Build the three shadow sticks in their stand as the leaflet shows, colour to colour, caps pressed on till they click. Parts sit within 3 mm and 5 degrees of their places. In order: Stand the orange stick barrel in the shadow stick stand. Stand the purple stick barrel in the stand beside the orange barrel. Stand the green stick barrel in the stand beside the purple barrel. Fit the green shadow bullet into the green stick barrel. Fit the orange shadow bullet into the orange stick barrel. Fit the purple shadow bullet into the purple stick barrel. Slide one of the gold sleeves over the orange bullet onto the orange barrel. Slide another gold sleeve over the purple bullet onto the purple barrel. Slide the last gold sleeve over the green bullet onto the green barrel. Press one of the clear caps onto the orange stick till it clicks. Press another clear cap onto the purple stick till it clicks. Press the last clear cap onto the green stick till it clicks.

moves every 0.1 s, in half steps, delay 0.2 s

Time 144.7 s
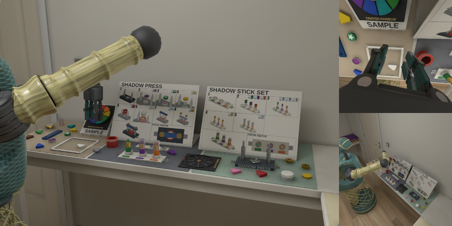C515 R402613656496600499581503442047e471518565

R425508577501512498500e438510586
R427508576501510498500e436510580
R427510576501510498500e431510578
R427510576503510499500e428510574
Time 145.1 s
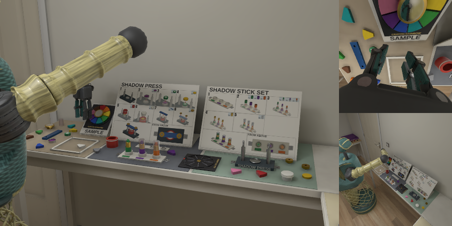C515 R386615672497600499576501435047e457520583

R425510577503510499500e425514572
R427510576501510498500e425518568
R427512576501510498500e427534567
R429512577501510498500e429544563
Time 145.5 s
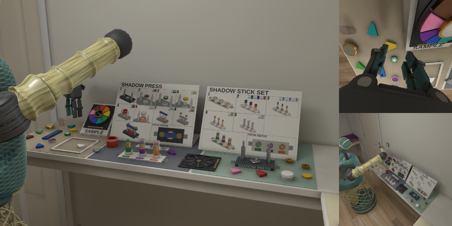C515 R370617689499600499571500430047e441523599

R429514577503508499500e424542561
R432518576503506499500e417536555
R438522572503506499500e416536553
R447522563501506498500e426536542
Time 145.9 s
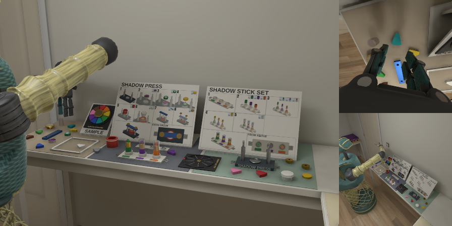C515 R354620706499600499566500425047e424532613

R467518546e450534529
R482514527e477530515
R497506512e495518506
R501500503502500501500
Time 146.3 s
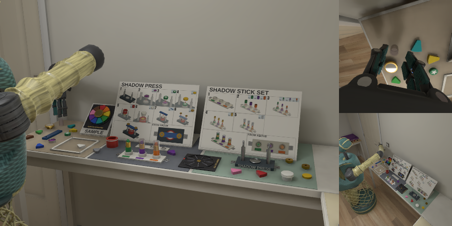C515 R346624716500600499564499424047e412540620

hold
hold
hold
hold
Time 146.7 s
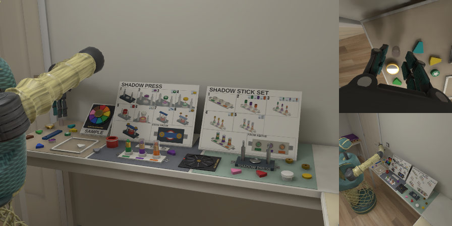C515 R346625716500600500564500424047e412541620

R501500498
hold
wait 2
R502512501
R504524502
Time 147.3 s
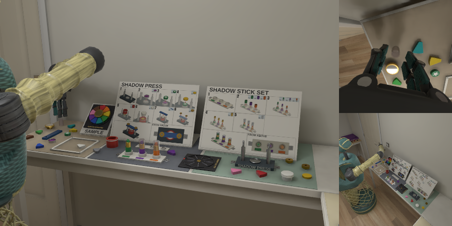C515 R346625716500600500564500424047e413541620

R502532501
R502534501
R500530500
R500524500e500518504
